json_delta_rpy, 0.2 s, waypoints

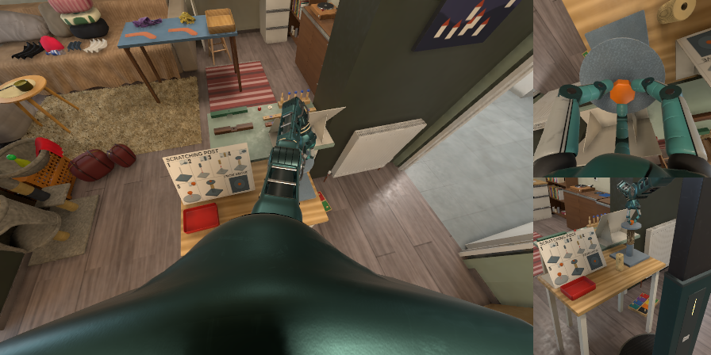R 587 -178 304, 0 0 -100, 61 79 0, 34, tips 0 -24 152, 21 12 152, -23 14 153. Base. Camera 97 -3 971, 50 -2 -87, -4 -100 0

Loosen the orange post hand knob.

{"arm": {"position": {"x": 2.0, "y": -0.1, "z": 0.0}, "rotation": {"roll": 0.0, "pitch": 0.0, "yaw": 14.0}, "grip": 0.13, "thumb": {"thumb_x": 0.0, "thumb_y": 15.7, "thumb_z": -7.1}, "index": {"index_x": -21.2, "index_y": -11.5, "index_z": -11.3}, "middle": {"middle_x": 23.1, "middle_y": -13.5, "middle_z": -11.6}}}
